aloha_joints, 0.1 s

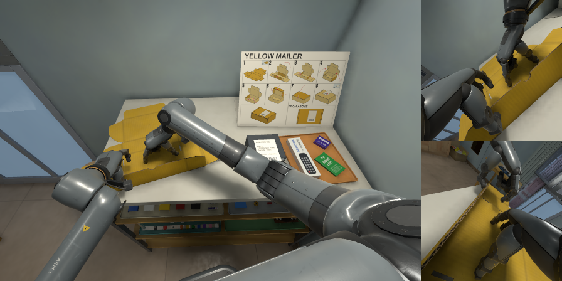R joints 38 13 -34 81 59 -76 -45, 568 42 14, 1 2 -100, 5 100 2, 70, tips 17 -13 122, 29 104 124, 6 44 75, -13 40 67. L joints -2 34 -31 127 0 -64 40, 508 157 58, 21 -4 -98, -97 13 -21, 37, tips 16 -10 115, 27 -84 118, 6 -44 75, -13 -40 67. Torso joints 692. Base. Head -17 50. Camera 119 -23 592, 62 -19 -76, -29 -96 0
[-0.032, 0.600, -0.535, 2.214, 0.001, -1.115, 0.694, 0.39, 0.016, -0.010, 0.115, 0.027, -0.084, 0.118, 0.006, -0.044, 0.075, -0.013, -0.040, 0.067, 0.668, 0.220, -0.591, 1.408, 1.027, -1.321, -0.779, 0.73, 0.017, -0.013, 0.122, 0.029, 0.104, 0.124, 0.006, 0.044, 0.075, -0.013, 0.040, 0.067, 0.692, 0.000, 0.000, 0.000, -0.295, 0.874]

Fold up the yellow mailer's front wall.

[-0.164, 0.713, -0.458, 2.285, 0.082, -1.015, 0.653, 0.39, 0.015, -0.010, 0.115, 0.028, -0.084, 0.117, 0.006, -0.044, 0.075, -0.013, -0.040, 0.067, 0.660, 0.212, -0.597, 1.365, 1.032, -1.296, -0.809, 0.58, 0.020, 0.007, 0.127, 0.028, 0.089, 0.127, 0.006, 0.044, 0.075, -0.013, 0.040, 0.067, 0.691, 0.000, 0.000, 0.000, -0.294, 0.873]
